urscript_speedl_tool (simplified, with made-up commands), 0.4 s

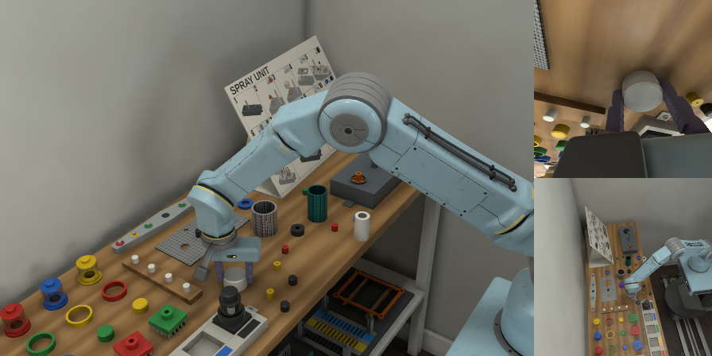R -122 786 892, 0 100 1, 100 0 -8, 47. Base. Camera 807, -2 53 85, 100 4 0

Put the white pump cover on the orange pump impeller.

speedl(in_tool([0.013, 0.010, -0.041, 0.00, 0.00, -0.02]), a=5)
rq_move(123)
set_base([0.000, 0.000, 0.000])
